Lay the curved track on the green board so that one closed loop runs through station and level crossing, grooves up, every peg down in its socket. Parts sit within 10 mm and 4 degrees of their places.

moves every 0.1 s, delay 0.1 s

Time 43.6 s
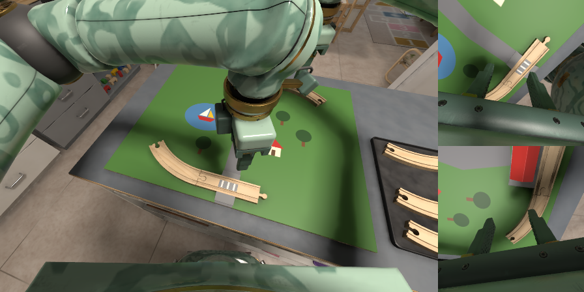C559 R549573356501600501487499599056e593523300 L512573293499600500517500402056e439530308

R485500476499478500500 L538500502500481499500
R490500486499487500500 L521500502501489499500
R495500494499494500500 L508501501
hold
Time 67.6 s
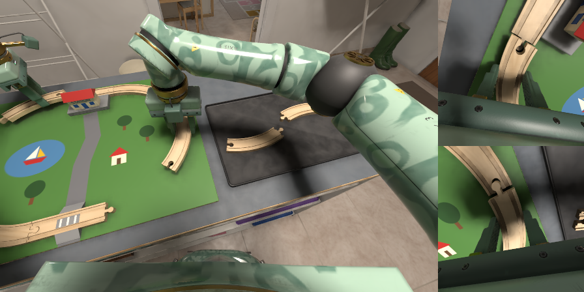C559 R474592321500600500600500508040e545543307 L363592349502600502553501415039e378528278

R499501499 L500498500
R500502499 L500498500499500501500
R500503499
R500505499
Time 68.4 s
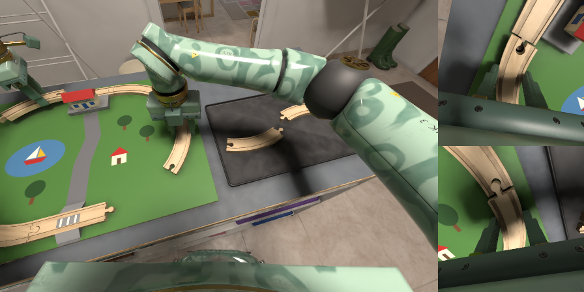C559 R474595321499600501600501508040e545545307 L363592349500600500553500415039e379528279

hold
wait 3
L499500501
hold
hold
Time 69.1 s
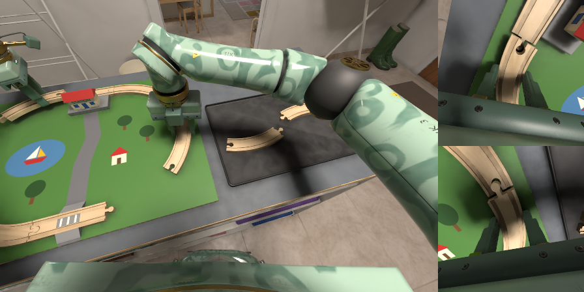C559 R474595321499600501600501508040e545545307 L362592349500600500553500415039e379528280

hold
R500499499496500498500 L500501501
R500491498493500497500 L501502501
R500489498494501498500 L501503500
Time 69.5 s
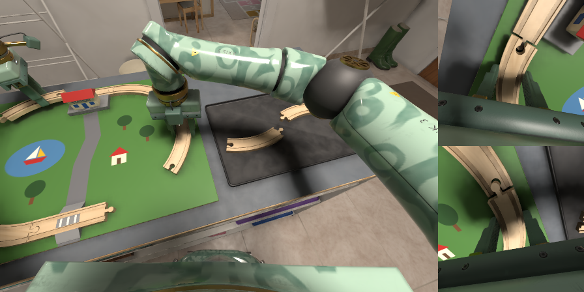C559 R474594321500600498600500508040e545545307 L362592349500600500553500415039e379528279

R501492499 L500502499
L500504499
R501500500 L500507500
R500501500 L501509499
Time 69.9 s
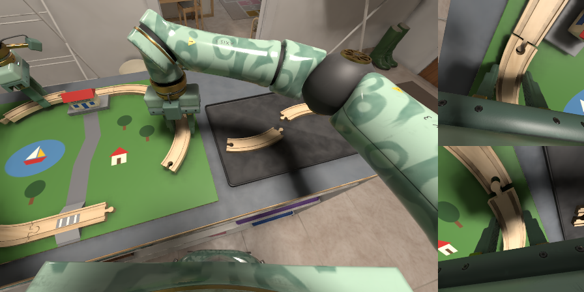C559 R474592320501600494600499507040e543542307 L362593350501600501553500415039e379529280

L501510499
L501509499499500501500
hold
hold
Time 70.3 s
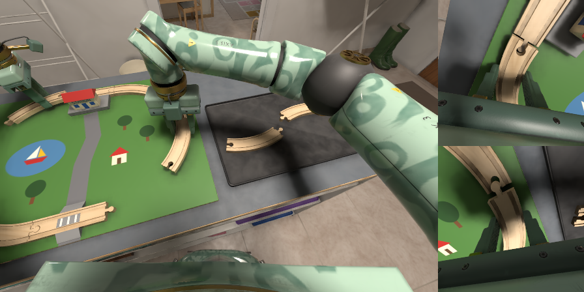C559 R474592321501600494600499507040e543543307 L362594350501600501553501415038e379529280

hold
hold
R499500501
R499500502
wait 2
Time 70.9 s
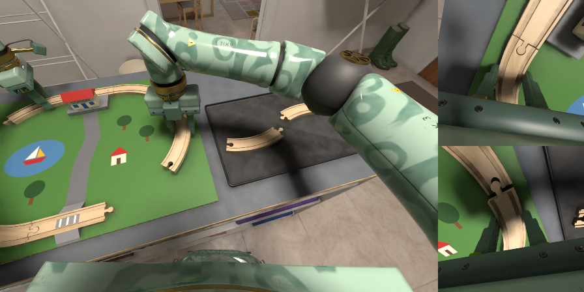C559 R474592321502600494600499507040e543543306 L362596349499600499553500415039e380529280

R500500499
hold
R500501499
R501502498e500505501
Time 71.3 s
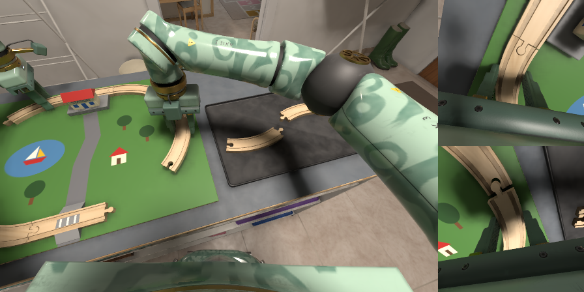C559 R474592321501600494600499507040e543543306 L362596349499600500553500415038e380530280

R501504498e500507500
R500505499
R500506500
R500508499
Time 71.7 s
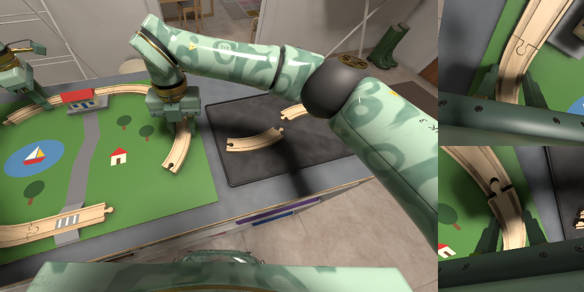C559 R474593320501600494600499507040e543544306 L362596349500600500553500415038e379529280

R500509500498500499500
R500508500
R500509500498500499500
hold
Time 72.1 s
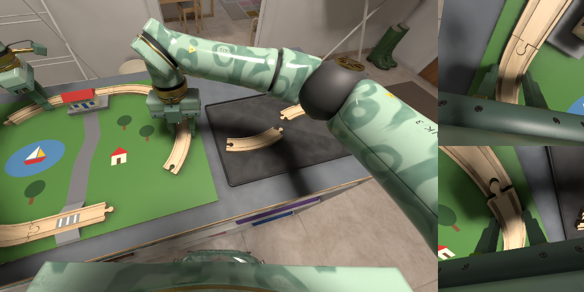C559 R474594321502600494600499507040e543545307 L362596350500600500553500415038e379530280

hold
R500500500495500498500
R499492500492500498500
R499490501
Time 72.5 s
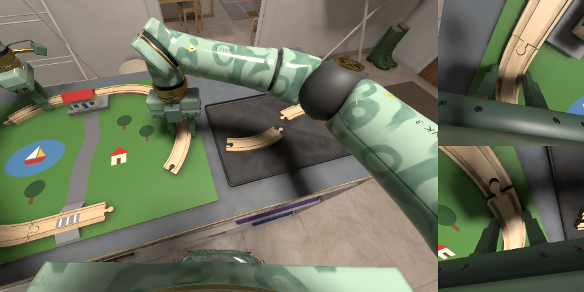C559 R474594320503599489600498507040e541544306 L362596349499600500553500415038e379529280

R499493503498499500500
R500498502
R500501501
hold
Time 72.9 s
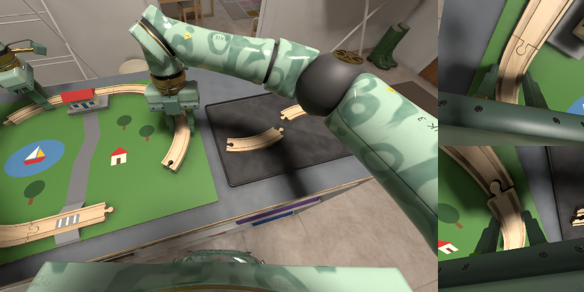C559 R474592321503599485600498508040e540542306 L363596349500600500553500415038e379529280

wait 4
R500500499
hold
hold
R500499499
hold
hold
R500501500
